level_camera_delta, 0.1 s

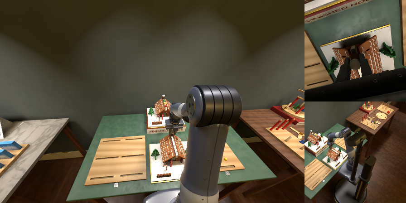R 141 599 447, 0 100 0, 100 0 9, 23. Base. Camera 782, 0 59 81, 100 0 0

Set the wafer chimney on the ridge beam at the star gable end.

R501503500500500500497 B500500500
